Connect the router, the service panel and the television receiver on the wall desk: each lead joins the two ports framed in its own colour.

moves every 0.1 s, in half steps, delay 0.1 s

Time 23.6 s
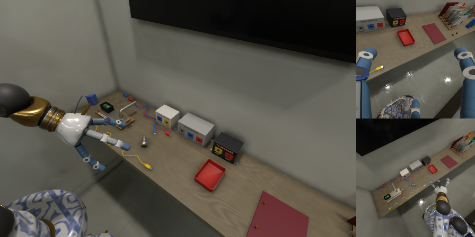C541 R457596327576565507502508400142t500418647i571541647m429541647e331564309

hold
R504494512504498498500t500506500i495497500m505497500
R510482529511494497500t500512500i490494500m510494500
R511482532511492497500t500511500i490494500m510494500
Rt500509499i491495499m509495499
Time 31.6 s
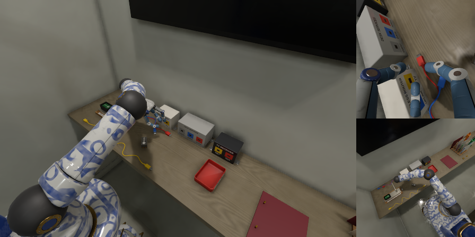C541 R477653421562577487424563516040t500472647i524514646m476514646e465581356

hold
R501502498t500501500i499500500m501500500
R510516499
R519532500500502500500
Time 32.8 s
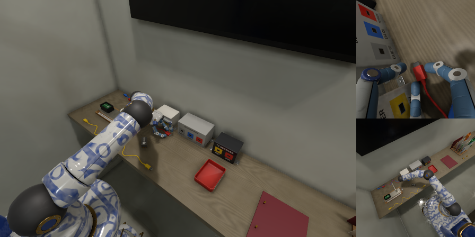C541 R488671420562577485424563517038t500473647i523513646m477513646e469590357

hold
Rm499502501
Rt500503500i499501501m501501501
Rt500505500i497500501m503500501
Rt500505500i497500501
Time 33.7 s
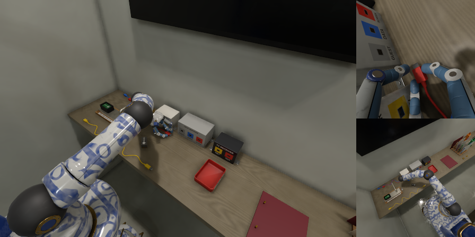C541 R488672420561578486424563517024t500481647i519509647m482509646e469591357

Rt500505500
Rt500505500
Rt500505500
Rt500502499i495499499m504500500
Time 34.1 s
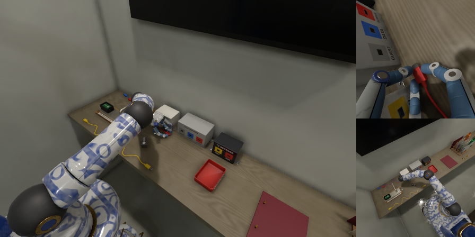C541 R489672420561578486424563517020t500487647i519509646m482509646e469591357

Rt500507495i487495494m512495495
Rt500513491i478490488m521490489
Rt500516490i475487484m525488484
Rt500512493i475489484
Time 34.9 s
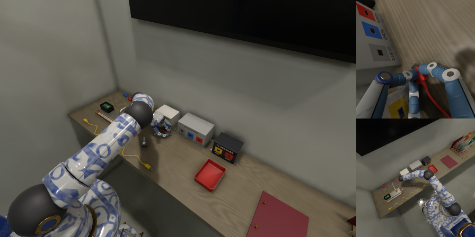C541 R489672419562577486425563517008t500496641i516505645m485505644e469591357

R502494489t500507496m523493486
R504486477
R510474457i473491483m524494486
R515468439t500506497i473492483e539456451
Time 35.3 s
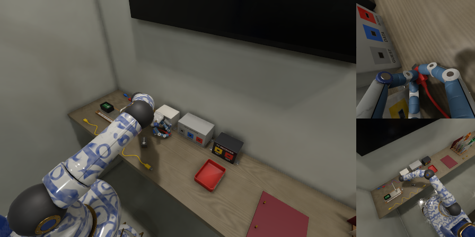C541 R489671417562577486425563517008t500497641i516505645m485505644e471589355

R523466418500498500500e546446434
R532468405500496500500e547440421
R535470399500496500500e541438415
R537476399499496502500i472492482m525494485e536444412
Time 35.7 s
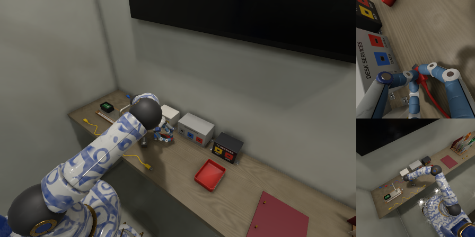C541 R494664401562577487424563516007t500497641i516505645m485505644e480577342

R540480398499496502500t500505497e532448407
R541484396499496502500
R542486395500496500500t500504498
R542488395500496500500i471492482
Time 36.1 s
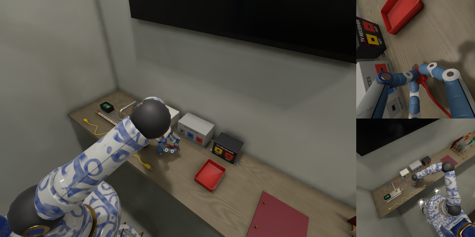C541 R502660380562578490424563513007t500497641i516505645m485505644e486566323

R542490399500496500500i471492481e504462407
R542492399499496502500m526494485e501466405
R544494396497496501500e492466404
R544496396498496499500t500503499i470492481e483466408
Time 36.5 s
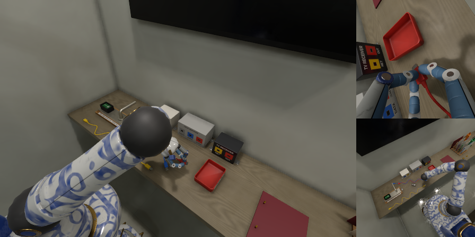C541 R510659359562578492423563511007t500497641i516505645m485505644e487557303

R542496399500496500500i470492480e478470412
R540496398m526495484e474472415
R536498409
R530498422498500499500t500502499
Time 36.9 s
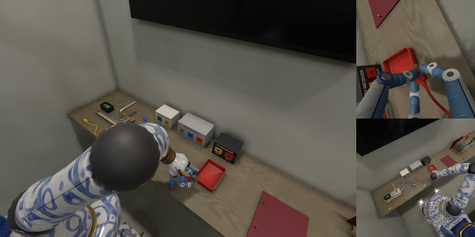C541 R520658335562578493422563508007t500497642i516505645m485506644e481550281

R523498442
R517500456m527494484
R509500477
Ri469493480
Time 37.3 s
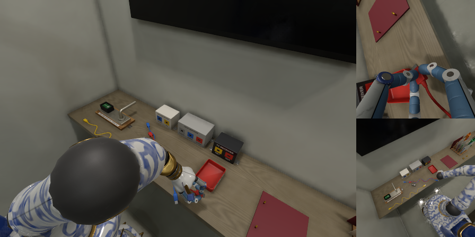C541 R524658324562578493423563508008t500497642i516505645m486506644e478548275

Rt501501500
Rt501501500
Rt501501500
Rt501501500
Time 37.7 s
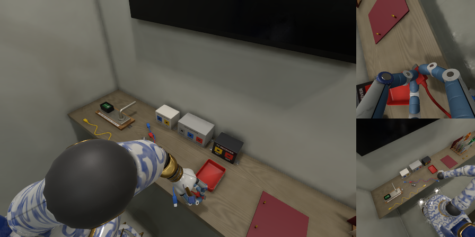C541 R525658323563578493423563508008t500497642i516506645m486505644e478548275

Rt501500500
Rt501500500i469493479m527495483
Rt501500500
Rt501500500
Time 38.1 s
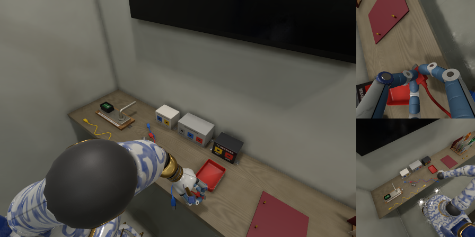C541 R525658323563578493423563508008t500497642i516505645m486505644e478548275

Ri469494480m527496484
Rt501500501
Rt501499501
Rt501499501
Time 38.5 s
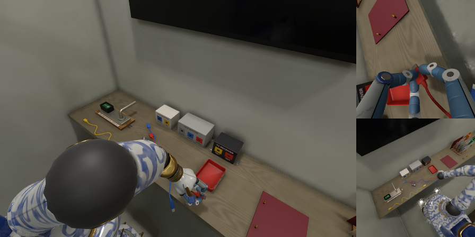C541 R525658323563578493423563508008t500497642i516506645m486506644e478548275

Rt501499501i469494479
Rt501499501
Rt501499501
Rt501499501
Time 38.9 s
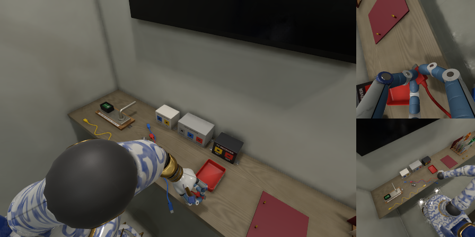C541 R525658323563578493423563508008t500496642i516506645m486506644e478548275

Rt501499501
Rt501499501
Rt501499501
Rt501499501m527497484
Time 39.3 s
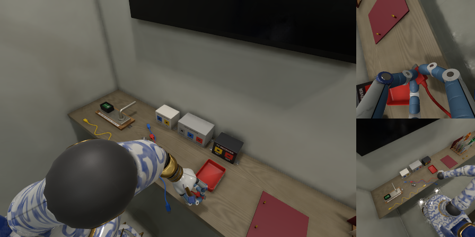C541 R525658323563578493423563508008t500496642i516505645m486505644e478548275

Rt501499501
Rt501499501
Rt501499501
Rt501499500
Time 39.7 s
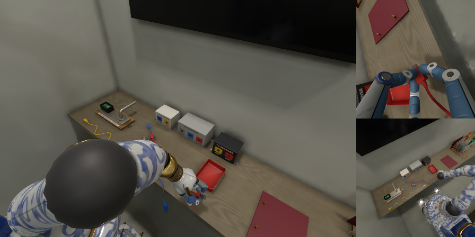C541 R525658323563578493423563508008t500496643i516505645m486506644e478548275

Rt501499500
Rt501499501
Rt501499501i469495480
Rt501499501
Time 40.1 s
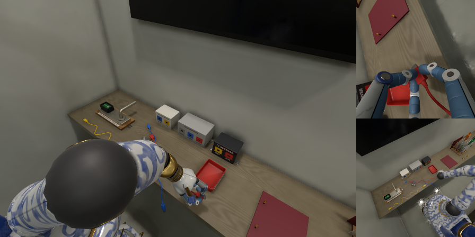C541 R525658323563578493423563508009t500495642i516505645m486506644e478548275

Rt501499501
Rt501499501
Rt501499501
Rt501499501
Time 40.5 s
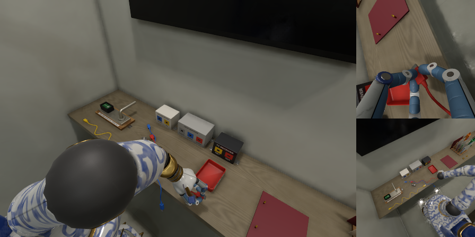C541 R525658323563578493423563508009t500495643i516505645m486506644e478548275

Rt501499501
Rt501499500
Rt501499500
Rt501500501
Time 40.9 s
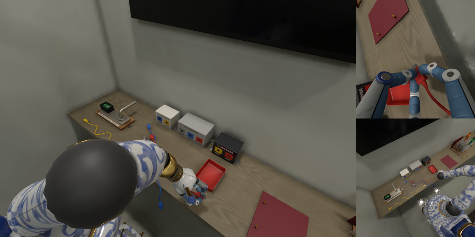C541 R525658323563578493423563508009t500495643i516505645m486506644e478548275

Rt501500501
Rt501500501
Rt501499500
Rt501499500m527497485
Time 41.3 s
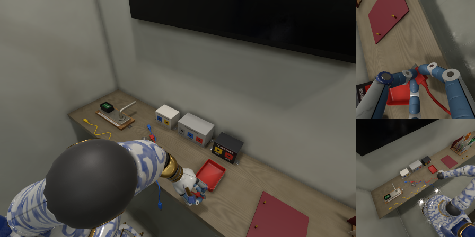C541 R525658323563578493423563508009t500495643i516506645m486506644e478548275

Rt501499500
Rt501500501
Rt501500501
Rt501500501
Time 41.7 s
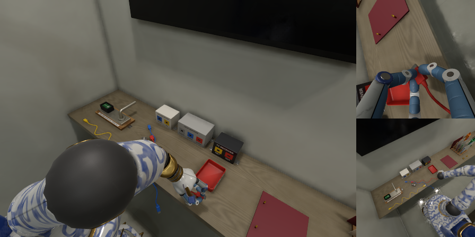C541 R525658323563578493423563508009t500495643i516506645m486506644e478548275

Rt501500500
Rt501499500
Rt501499500
Rt501500500
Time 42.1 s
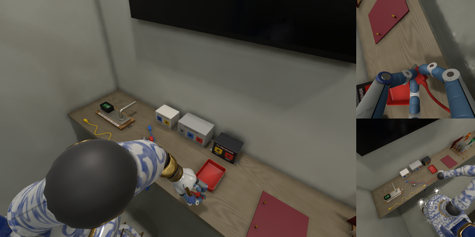C541 R525658323563578493423563508009t500495643i516506645m486506644e478548275

Rt501500500
Rt501500500
Rt501500500
Rt501500501
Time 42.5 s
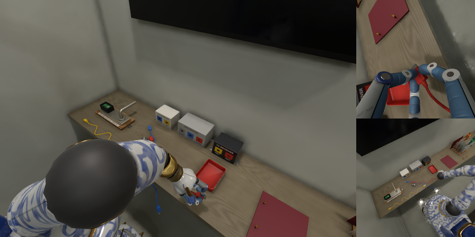C541 R525658323563578493423563508009t500495643i516506645m486506644e478548275

Rt501500501
Rt501500500
Rt501500500
Rt501500500
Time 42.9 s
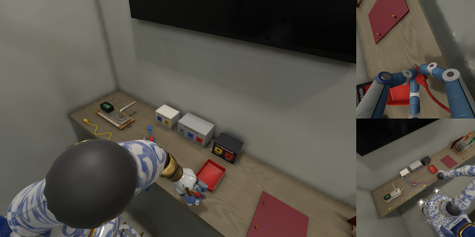C541 R525658323563578493423563508009t500495643i516506645m486506644e478548275

Rt501500500
Rt501500500
Rt501500500
Rt501500500
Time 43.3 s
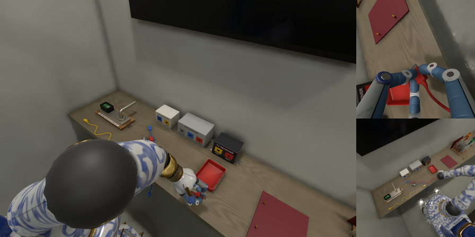C541 R525658323563578493423563508009t500495643i516506645m486506644e478548275

Rt501500500
Rt501500500
Rt501500500
Rt501500500
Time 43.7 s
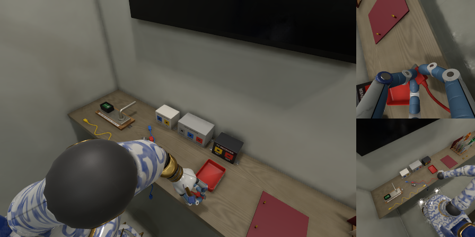C541 R525658323563578493423563508009t500495643i516506645m486506644e478548275

Rt501500500
Rt501500500
Rt501500500
Rt501500500
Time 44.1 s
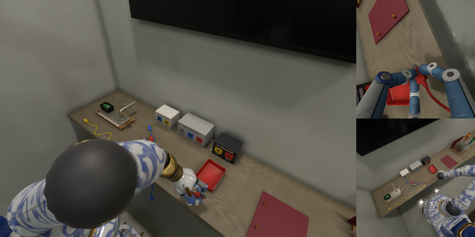C541 R525658323563578493423563508009t500495643i516506645m486506644e478548275

Rt501500500
Rt501500500
Rt501500500
Rt501500500m526497485
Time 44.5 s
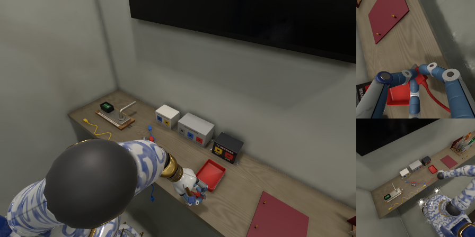C541 R525658323563578493423563508009t500495643i516506645m486506644e478548275

Rt501500500
Rt501500500
Rt501500501m527497485
Rt501500501
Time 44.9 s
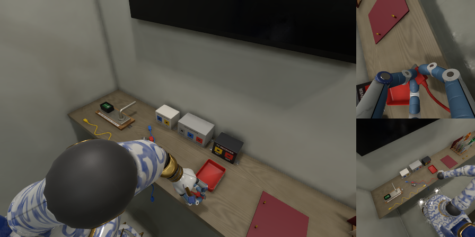C541 R525658323563578493423563508009t500495643i516506645m485506644e478548275

Rt502500500
Rt502500500
R502498504t502500500
R511490513502498501500t502500500
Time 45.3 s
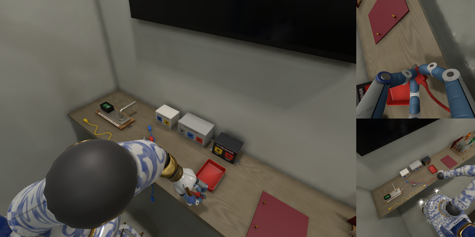C541 R525658323563578493423563508009t500495643i516506645m486506644e478548275

R521484524502494501500t502500500
R527478533501486498500t502500500e498498499
R530478536501476498500t502500500
R529482534500468500500t502500500
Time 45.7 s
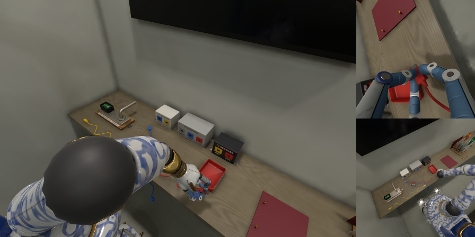C541 R528655328563578496422563505009t500495643i516506645m486506644e477547275

R526486530500464500500t502500500
R526488530501462498500t502500500
R529490529501462498500t502500500
R528494531502462501500t502500500
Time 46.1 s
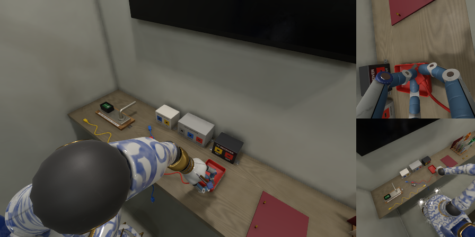C541 R534652335562578512424563486009t500495643i516506645m486506644e476547273

R527498533502464501500t502500500
R529500534501464498500t502500500e513516489
R529502534501464498500t502500500e517518491
R530506532503462499500t502500500
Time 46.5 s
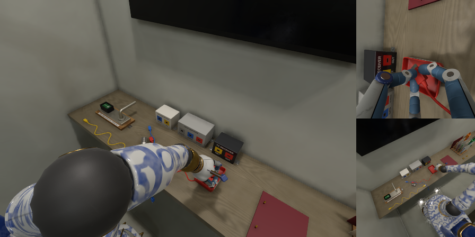C541 R540651342556578528430563466009t500495643i516506645m486506644e477548271

R530508532504462498500t502500500
R527512533506464494500t502500500
R527512533507464492500t502500500
R528514531510466492500t502500500
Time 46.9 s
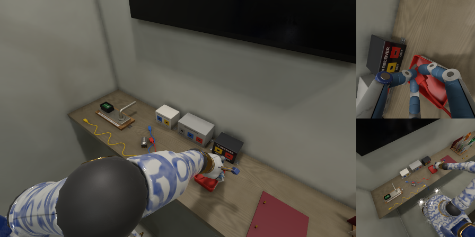C541 R546653350548576544443565450009t500494643i516505645m486506644e481552271

R528516531510466492500t502500500
R529520529511466493500t502500500
R528522531513466494500t502500500m526497485
R529526534513474494500t502500500
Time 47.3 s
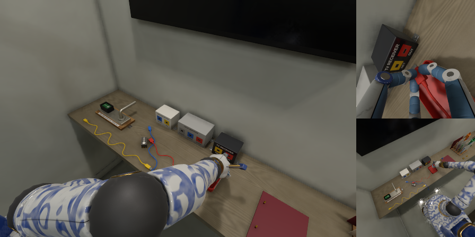C541 R551656357539570560460571442009t500494643i516505645m486506644e488560271

R531528535510482495500t502500500
R526524534508490495500t502500500i469495479m527497485
R520518526t502500500
R511510513t502500500i469495480
